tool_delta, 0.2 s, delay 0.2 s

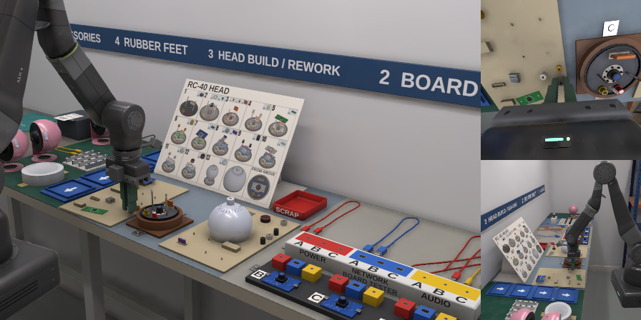R -266 569 1293, 0 100 0, 78 0 -63, 11. Base. Camera 596, 0 33 95, 100 -1 0

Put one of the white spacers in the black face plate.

R503520445500500530497
